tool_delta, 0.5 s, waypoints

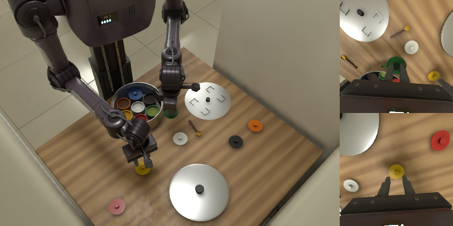R -102 1085 508, -1 100 0, -88 -1 -47, 34. L 4 1039 697, 0 100 0, -8 0 -100, 14. Base. Camera 2016, 0 84 55, 100 0 0

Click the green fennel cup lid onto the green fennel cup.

R500500500500500500500 L424461502500499500486
